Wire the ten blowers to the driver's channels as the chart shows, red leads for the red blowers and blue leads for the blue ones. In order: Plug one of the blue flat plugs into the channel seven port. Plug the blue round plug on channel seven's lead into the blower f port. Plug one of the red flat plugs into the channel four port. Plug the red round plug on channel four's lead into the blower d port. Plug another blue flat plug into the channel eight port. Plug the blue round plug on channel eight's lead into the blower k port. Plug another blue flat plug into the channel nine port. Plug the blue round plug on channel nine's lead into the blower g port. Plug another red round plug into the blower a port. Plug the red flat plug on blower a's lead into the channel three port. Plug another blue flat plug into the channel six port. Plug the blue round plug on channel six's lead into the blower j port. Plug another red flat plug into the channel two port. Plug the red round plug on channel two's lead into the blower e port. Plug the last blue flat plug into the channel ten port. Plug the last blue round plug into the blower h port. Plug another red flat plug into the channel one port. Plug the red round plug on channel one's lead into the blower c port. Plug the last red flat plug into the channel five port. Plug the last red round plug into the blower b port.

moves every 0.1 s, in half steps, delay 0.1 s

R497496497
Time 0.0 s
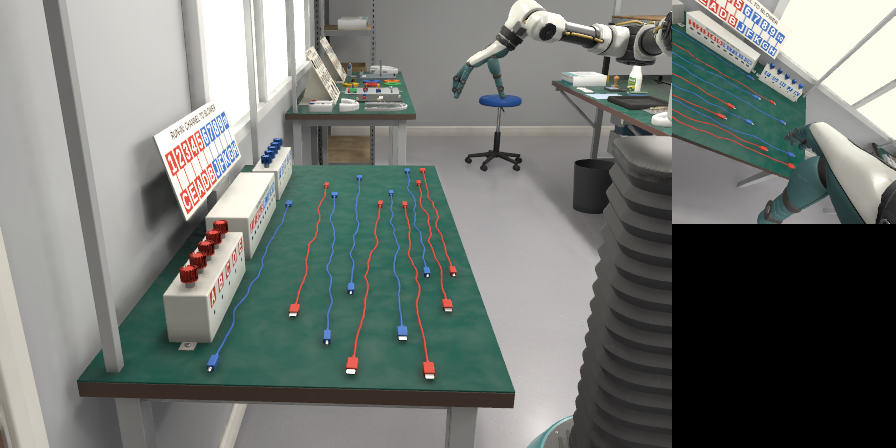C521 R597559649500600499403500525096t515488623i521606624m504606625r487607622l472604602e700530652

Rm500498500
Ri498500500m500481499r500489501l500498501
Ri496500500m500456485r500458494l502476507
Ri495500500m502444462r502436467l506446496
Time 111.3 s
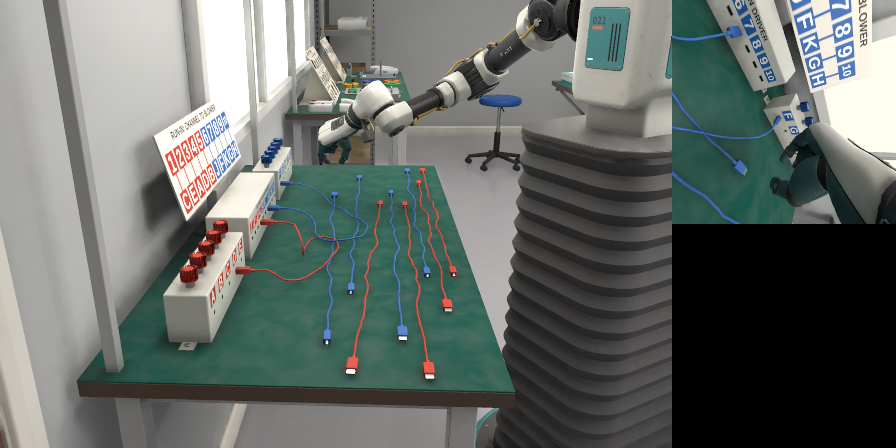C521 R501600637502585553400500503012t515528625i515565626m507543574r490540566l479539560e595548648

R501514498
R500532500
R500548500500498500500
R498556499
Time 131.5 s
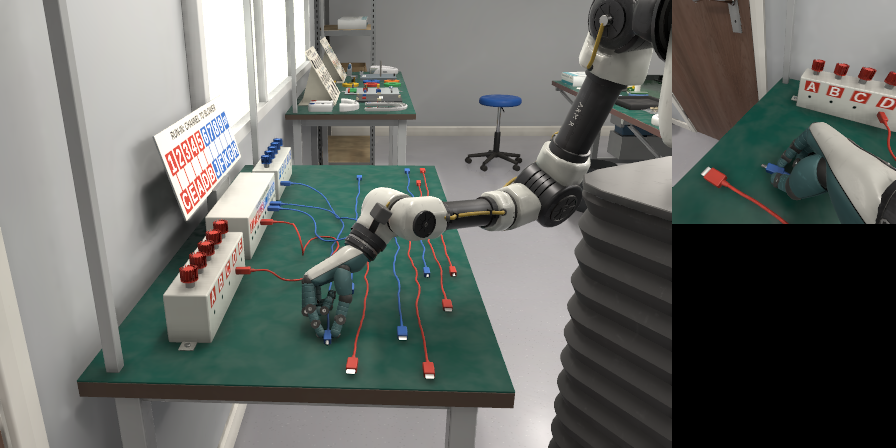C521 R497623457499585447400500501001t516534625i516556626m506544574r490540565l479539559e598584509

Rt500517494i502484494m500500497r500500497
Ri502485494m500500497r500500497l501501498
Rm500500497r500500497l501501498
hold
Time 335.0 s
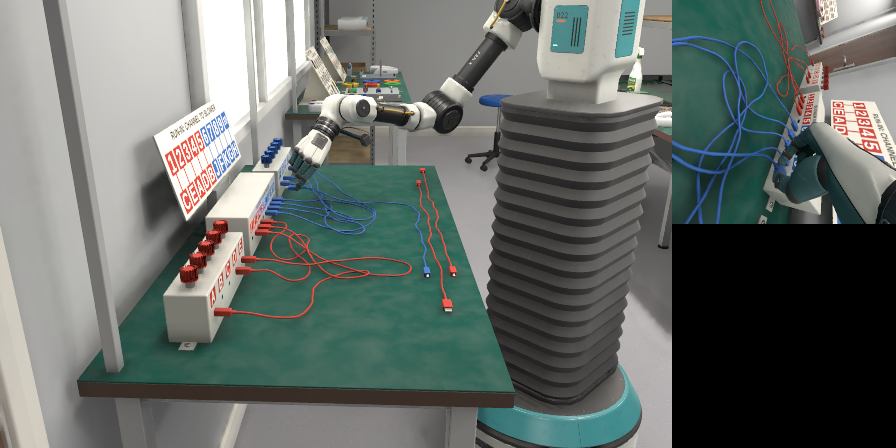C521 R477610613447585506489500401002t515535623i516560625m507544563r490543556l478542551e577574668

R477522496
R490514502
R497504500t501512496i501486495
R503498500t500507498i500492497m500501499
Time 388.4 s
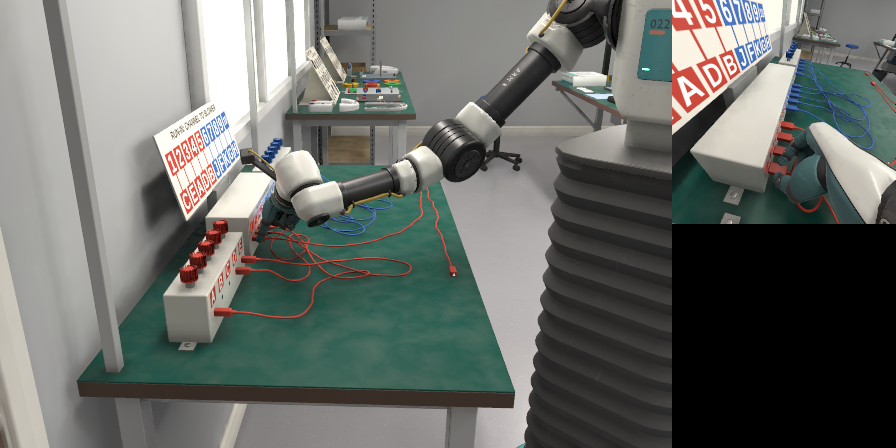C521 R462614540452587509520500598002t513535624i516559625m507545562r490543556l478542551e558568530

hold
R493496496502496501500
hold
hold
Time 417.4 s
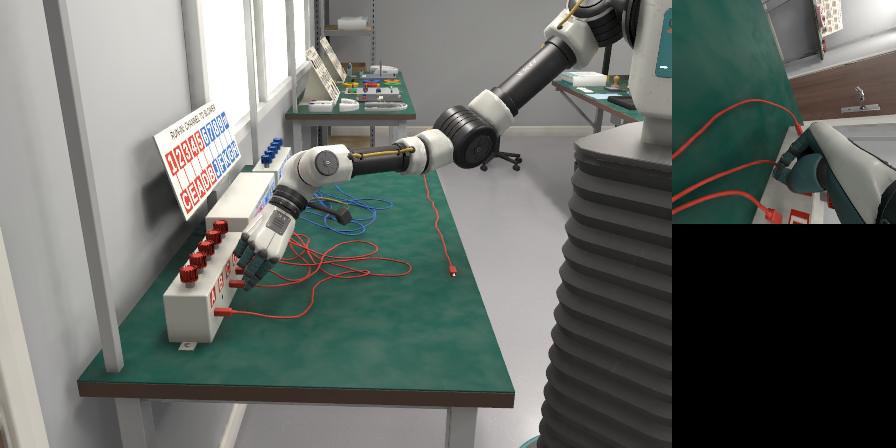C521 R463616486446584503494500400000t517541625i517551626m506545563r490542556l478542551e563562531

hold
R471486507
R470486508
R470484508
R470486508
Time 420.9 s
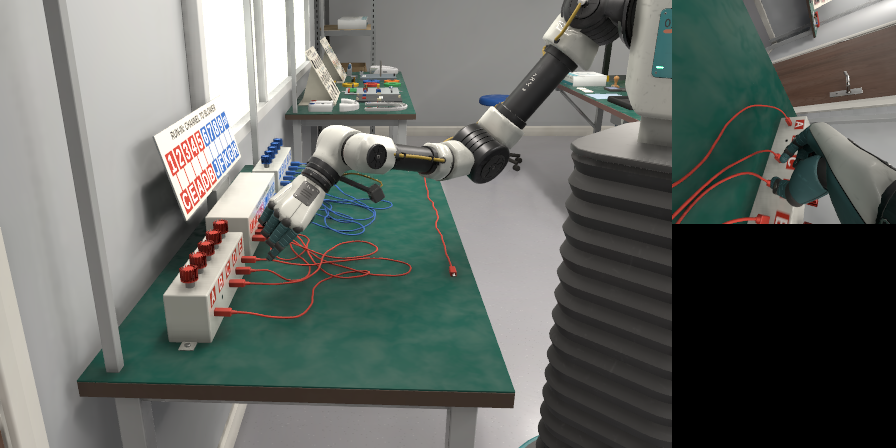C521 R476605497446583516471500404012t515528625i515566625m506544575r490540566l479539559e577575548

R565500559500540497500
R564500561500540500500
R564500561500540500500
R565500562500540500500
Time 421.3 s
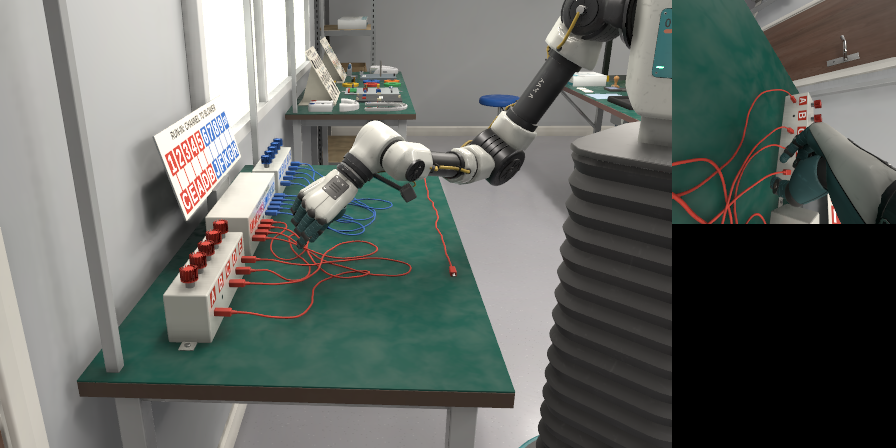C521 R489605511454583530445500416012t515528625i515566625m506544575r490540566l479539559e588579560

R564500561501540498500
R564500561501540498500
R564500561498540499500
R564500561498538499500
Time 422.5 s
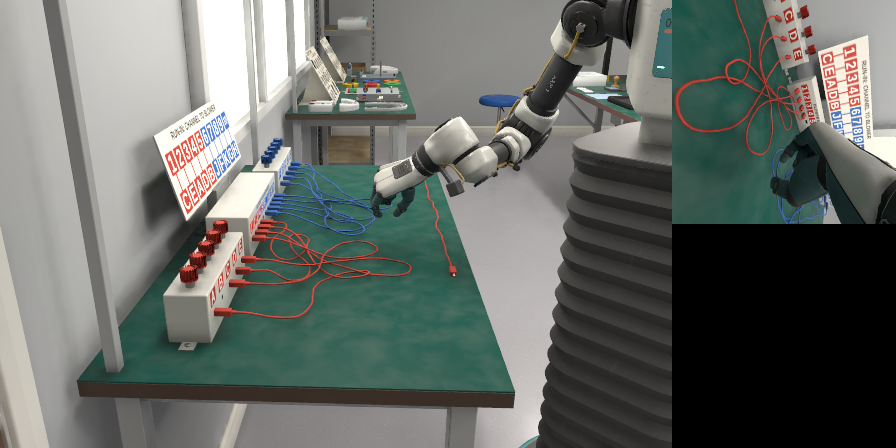C521 R531607552493585552401500488012t515528625i515566625m506544575r490540566l479539559e611572590

R534500531500522500500
R520498517500514500500
hold
hold
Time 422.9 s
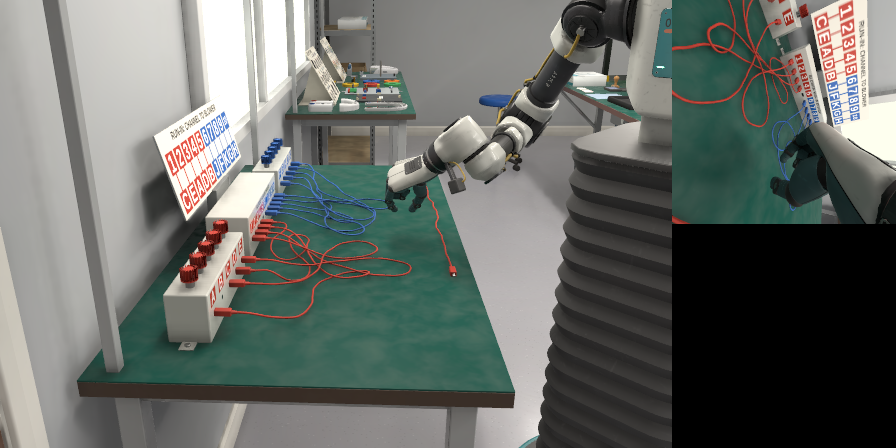C521 R539607560502585553400500504012t515528625i515566625m506544575r490540566l479539559e613567596

hold
hold
hold
R498500496
hold
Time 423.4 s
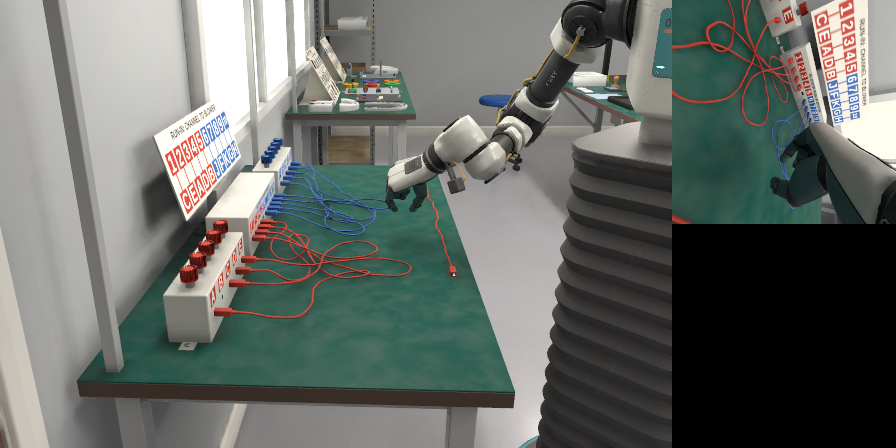C521 R539607560502585553400500505012t515528625i515566625m506544575r490540566l479539559e612567596

R498500496
hold
hold
hold
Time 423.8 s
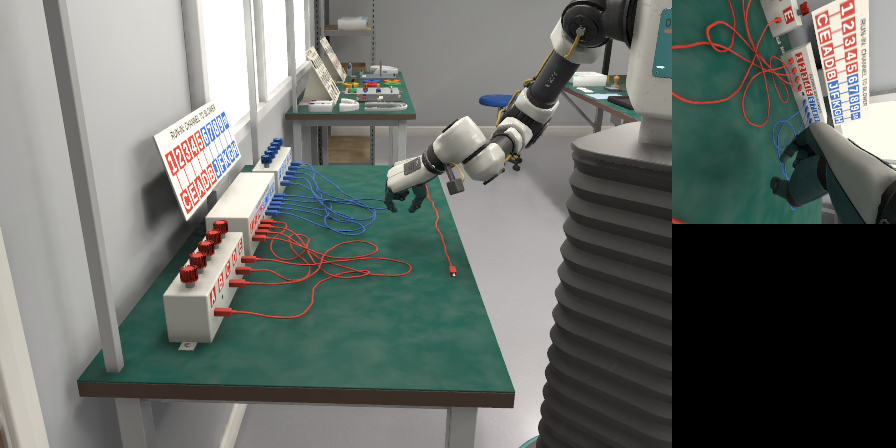C521 R538608560502585553400500505012t515528625i515566625m506544575r490540566l479539559e612568595

B498499500
B496497500
B493494500
B489492500
B486490500
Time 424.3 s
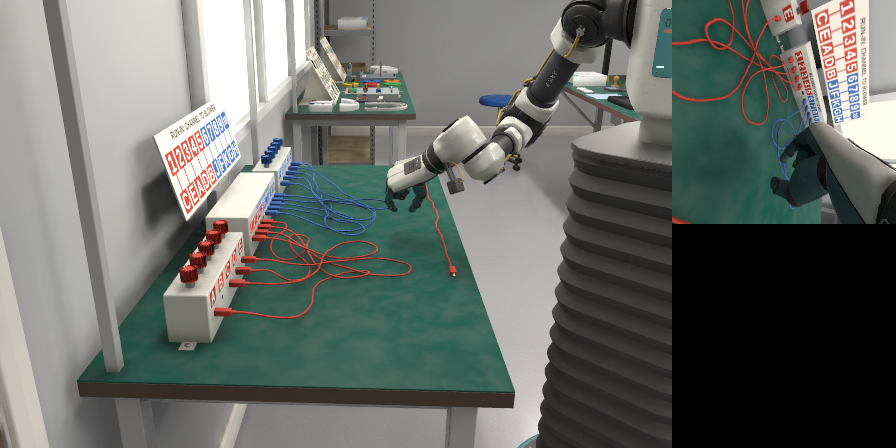C521 R539608561502585553400500505012t515528625i515566625m506544575r490540566l479539559e613568597

B483488500
B480486499
B478484499
B475482500
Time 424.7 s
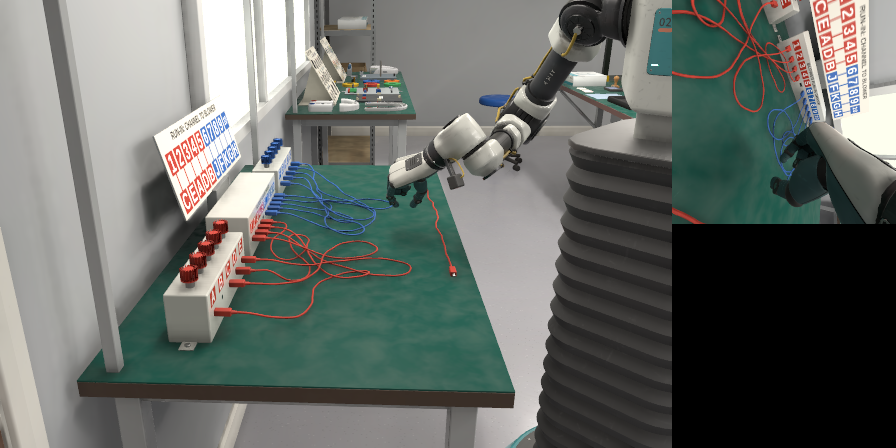C521 R540608570502585553400500505012t515528625i515566625m506544575r490540566l479539559e615568606

B473480500
B470478499
B469477499
B467476500
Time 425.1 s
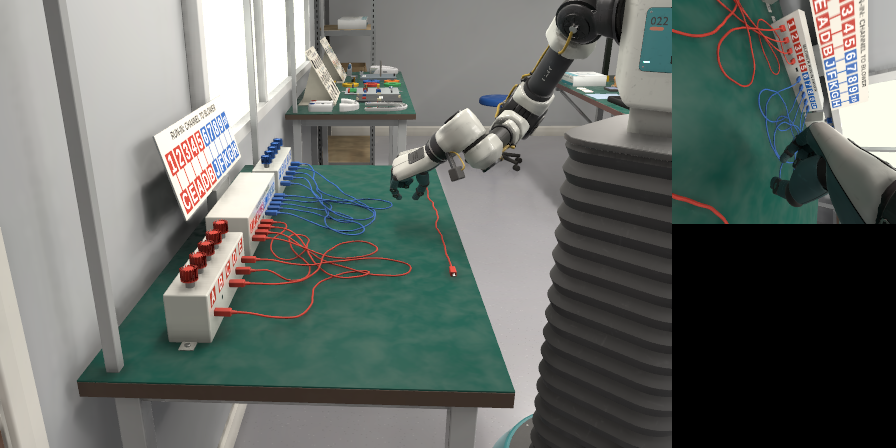C521 R544608584503585553400500505012t515528625i515566625m506544575r490540566l479539559e618568620

B464474500
B463473499
B462472499
B461472499
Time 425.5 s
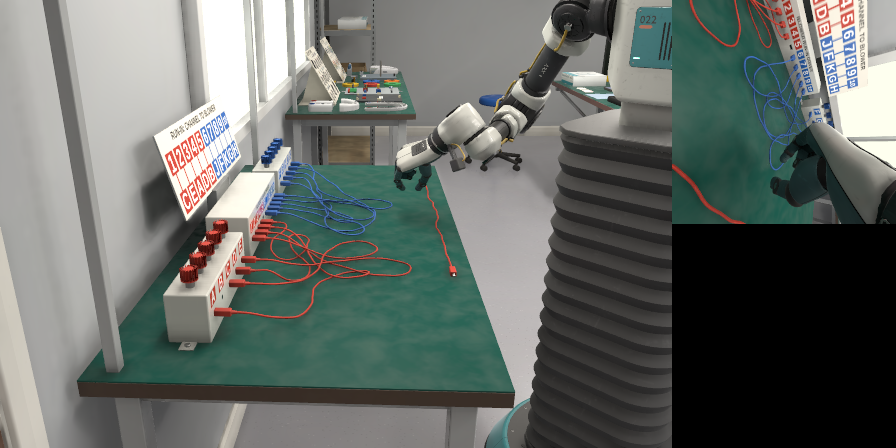C521 R548608603503585553400500505012t515528625i515566625m506544575r490540566l479539559e622568638

B460471499
B460471499
B459470500
B460471500
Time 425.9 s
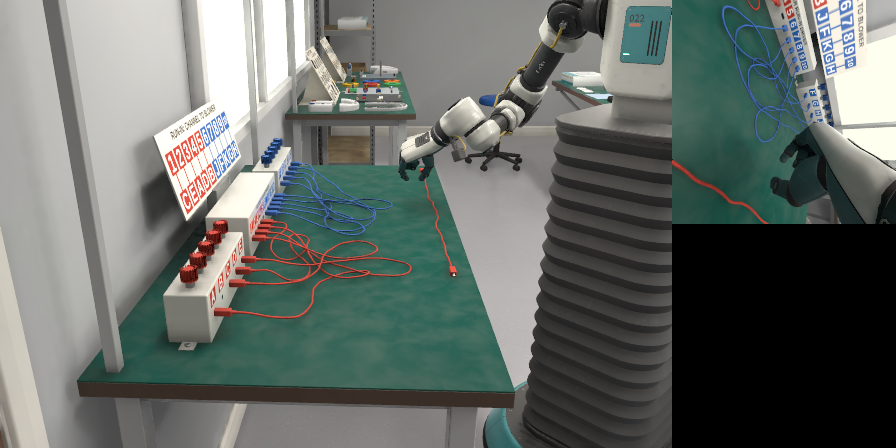C521 R553608624503585553400500505012t515528625i515566625m506544575r490540566l479539559e627568659

B460471499
B460471499
B461471500
B461472500
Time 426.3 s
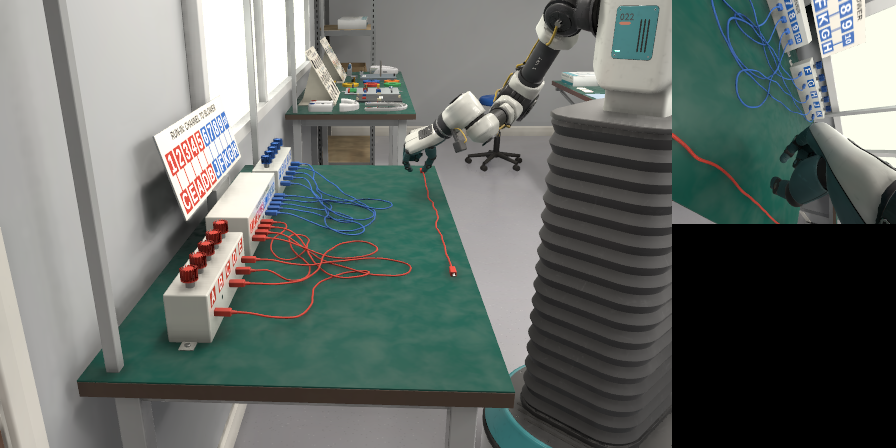C521 R558608645503585553400500505012t515528625i515566625m506544575r490540566l479539559e632568680

B462473499
B464474499
B466475499
B467476499
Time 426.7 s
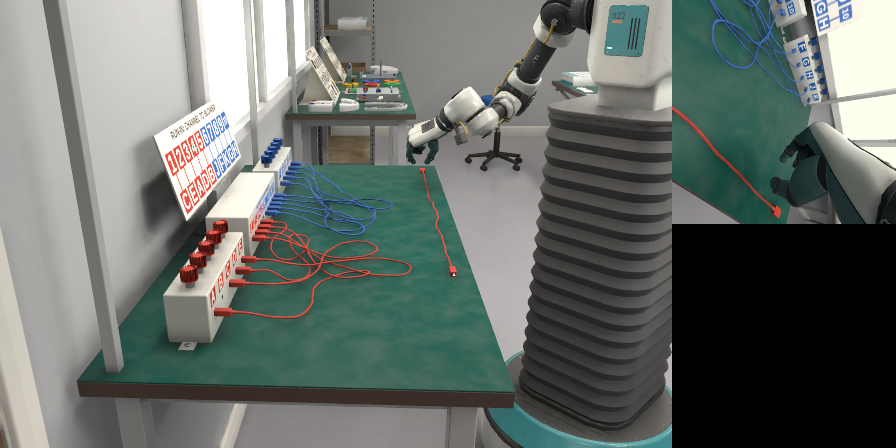C521 R562608665503585553400500505012t515528625i515566625m506544575r490540566l479539559e637568700

B469477500
B471479500
B474481500
B477483499
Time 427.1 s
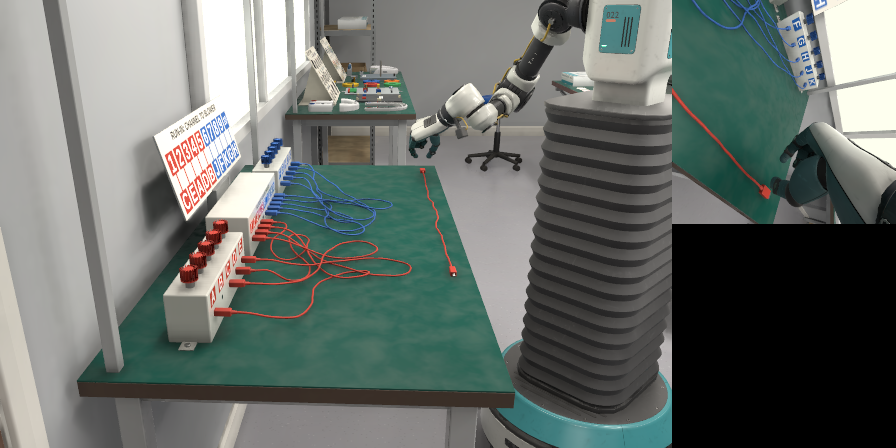C521 R566608682503585553400500506012t515528625i515566625m506544575r490540566l479539559e641568716

B479485499
B481487500
B484489500
B488491500
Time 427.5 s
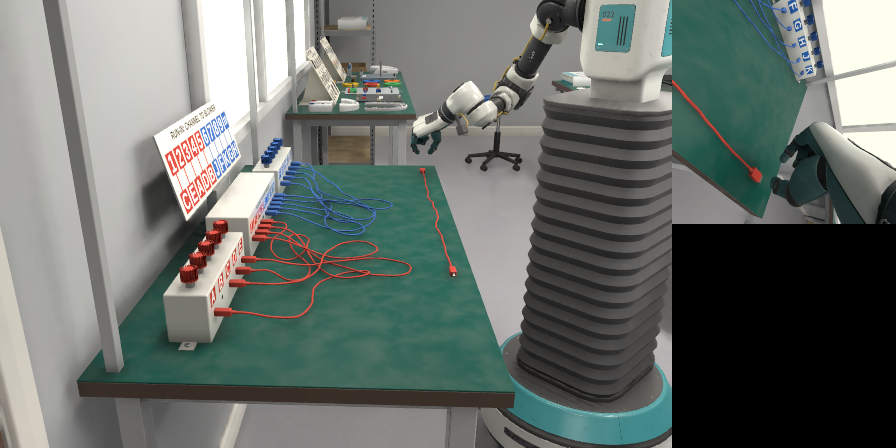C521 R569608693503585553400500506012t515528625i515566625m506544575r490540566l479539559e644568727

B491493500
B494495500
B497498500
hold
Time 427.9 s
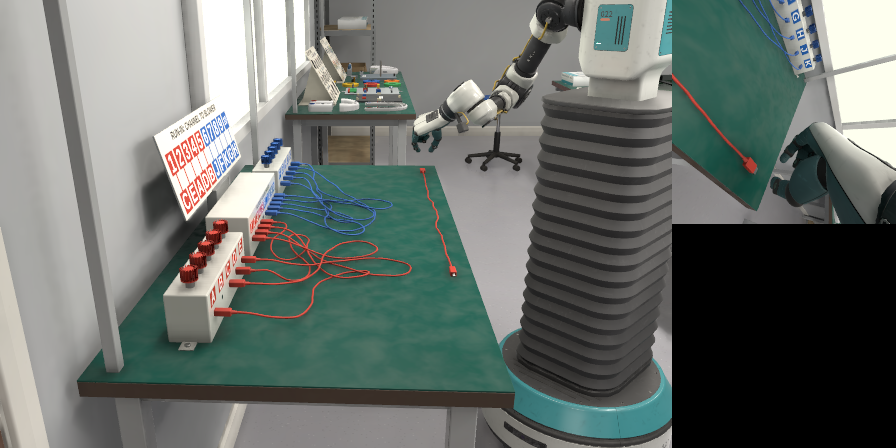C521 R570608698503585553400500506012t515528625i515566625m506544575r490540566l479539559e645568732

hold
hold
hold
R500500497
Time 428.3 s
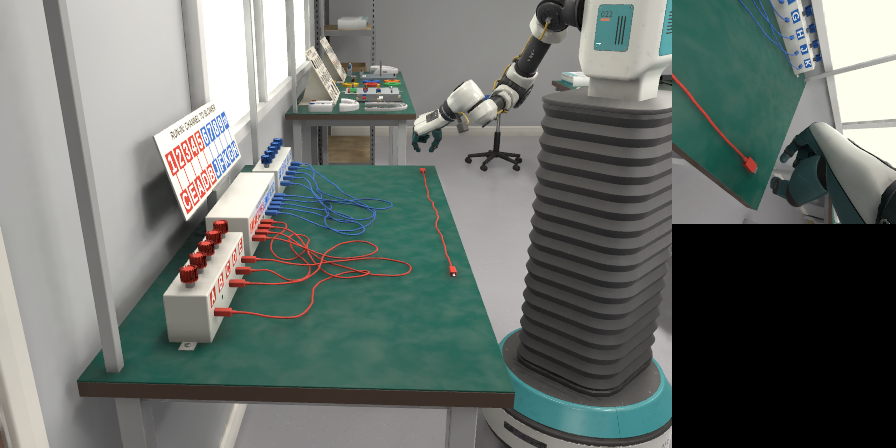C521 R570608698503585553400500506012t515528625i515566625m506544575r490540566l479539559e645568733

R498514493
R496530489
R495544488
R496550492
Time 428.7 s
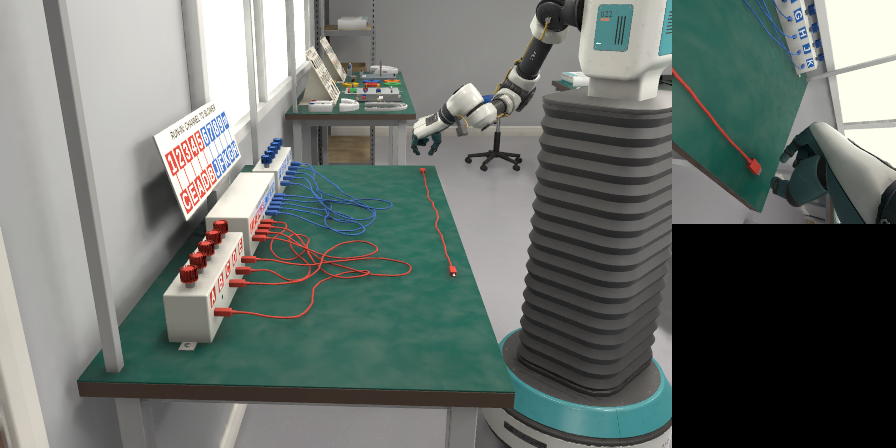C521 R570611697503585553400500506012t515528625i515566625m506544575r490540566l479539559e647571729

R498546493
R500540497
R500526497
R500514497
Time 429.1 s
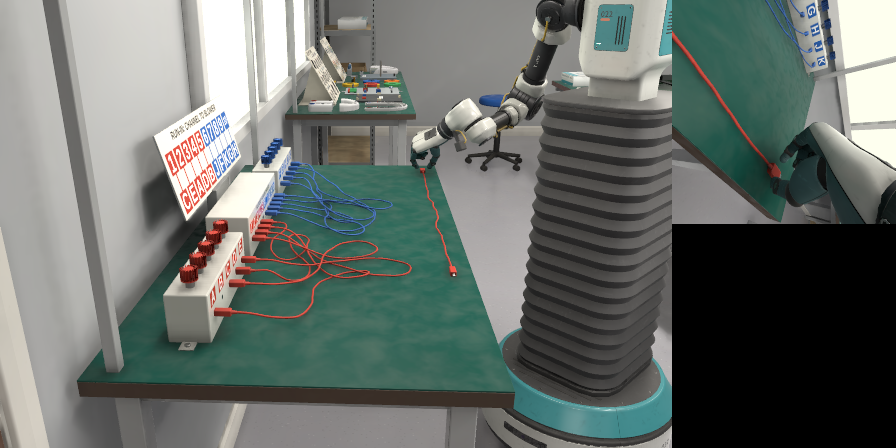C521 R569621696503585553400500506012t515528625i515566625m506544575r490540566l479539559e652577723

R500506497
hold
hold
Rt501506500i500496500
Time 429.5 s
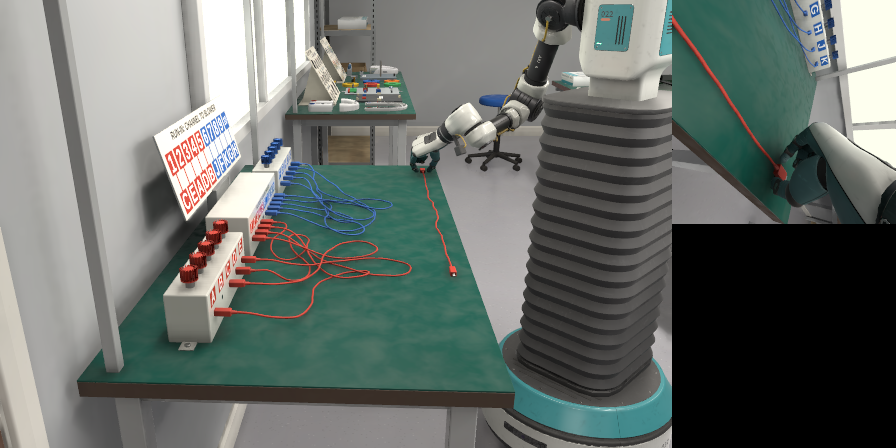C521 R569623696503585553400500506012t514528624i515566625m506544575r490540566l479539559e653577722

hold
hold
Rt501506500i501495500
Rt501506500i501494500
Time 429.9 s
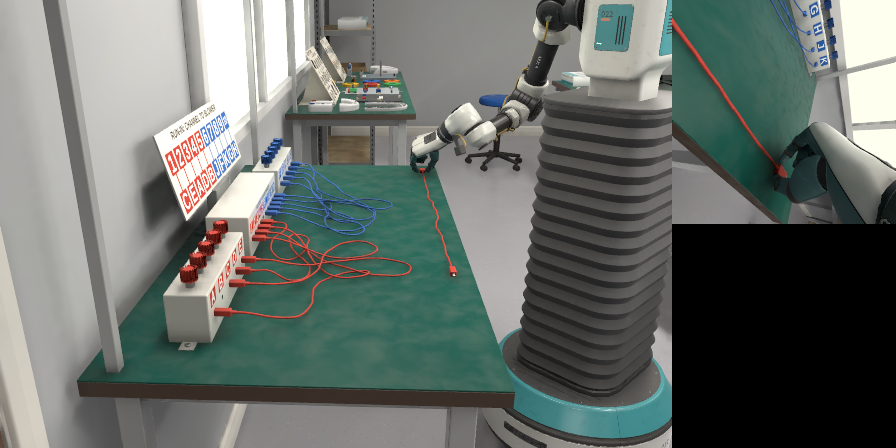C521 R569623696503585553400499506007t514531625i515565626m506544574r490540566l479539559e653577722

Rt501506500i501494500
Ri501492499
Rt501505498i501493498
Rt502511496i502488496m500500497r500500498l500500498
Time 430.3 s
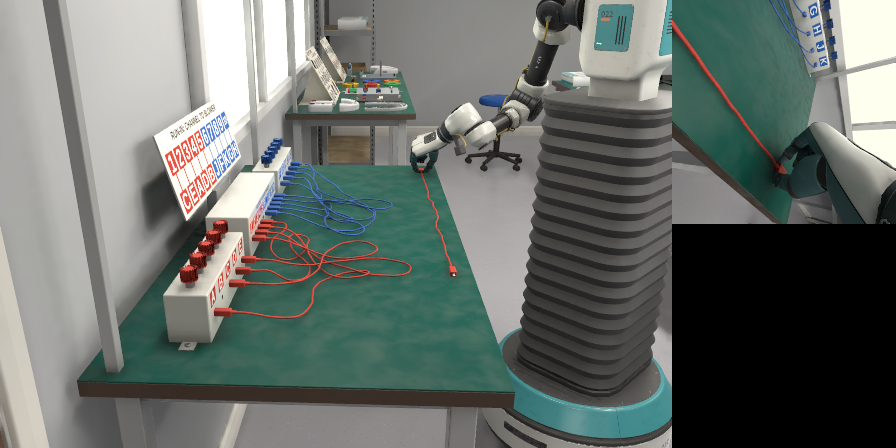C521 R569623696502585553400499505004t514535625i515563627m506544574r490540566l479539559e653577722

Rt502516494i503483494r500500497
Ri503482494m500500497l500500497
Rm500500497r500500497
Rm500500497r500500497l501501498
Rm500500497l501501498
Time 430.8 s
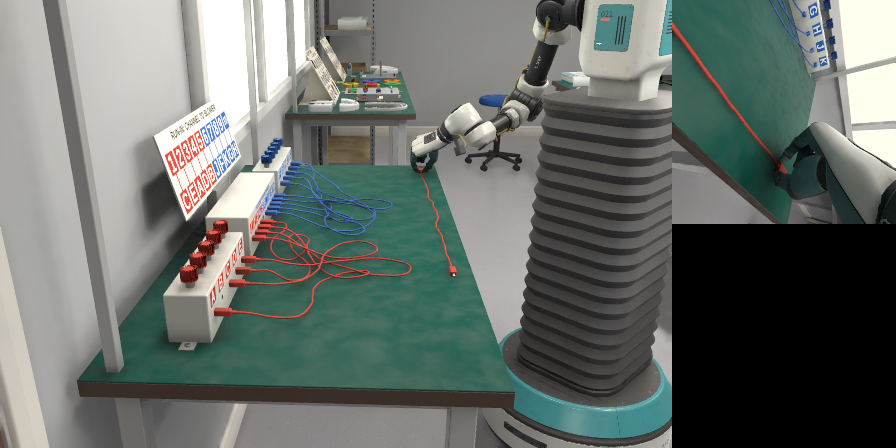C521 R569623696502585553400499505001t515537624i515563626m507544570r490540563l479540556e653577722

Rt501513496m500500497r500500497l501501498
R506498499t502519493i504476491m500500497l500500498
R506488499t503521492i505474490m500500497r500501497l500500498
R501470498501498498500t503522491m500500497r500501497l500500498
R497450495t502516494i503482493m500500497l500501498
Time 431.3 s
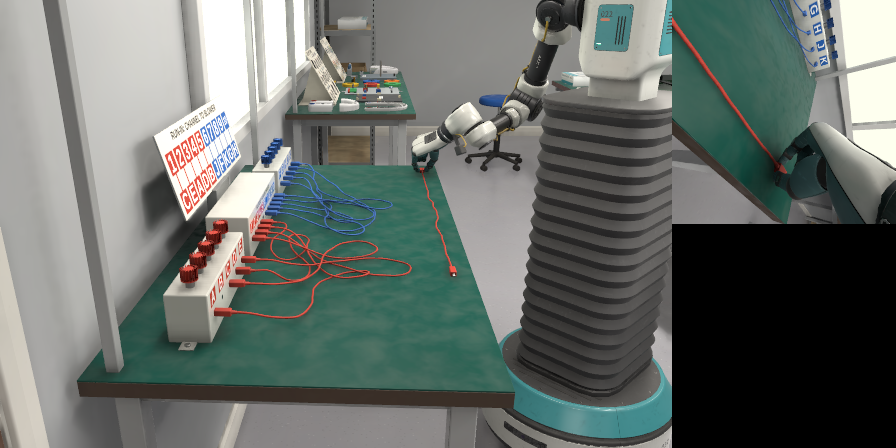C521 R569622696503585553400500506001t514537624i515561626m507544566r490540559l479540553e653577722

R490438484500490500500t501511497i502488496r500501498
R480436465500478500500m500501498l500501499
R470444449500470500500r500501499
R463458441500464500500r500501499
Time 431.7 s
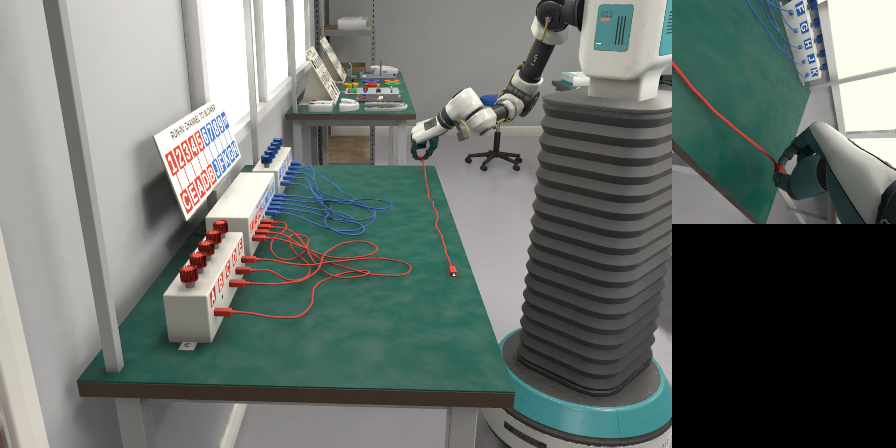C521 R567611693498585553400500497002t514535625i515561626m507544563r490542557l478542551e648574726

R462472440500462500500
R462482440500462500500
R462488440499462502500t502513496
R462490440499462502500t503514495i502487496
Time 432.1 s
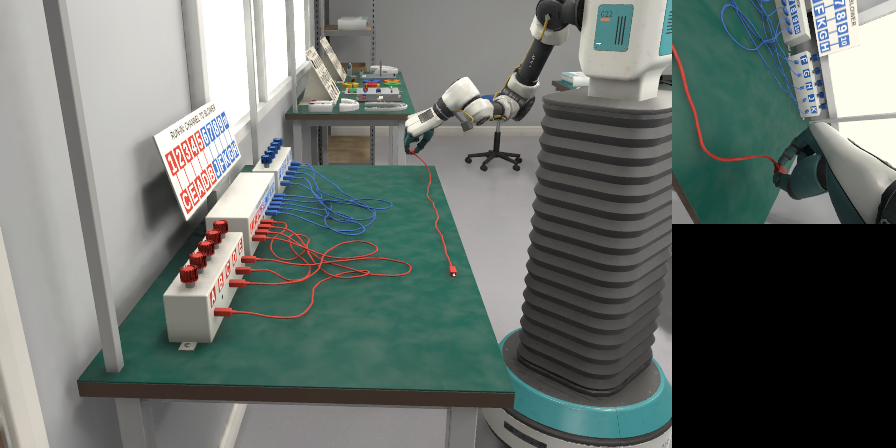C521 R558605681484585551404500470003t514535625i515561626m507545563r490542556l478542551e643577720

R462492442499462502500t503516494i503485495
R462492442499460502500t503518493i503483494
R462492442499460502500t503520493i503481493
R461490441499462502500t503522492i503478492
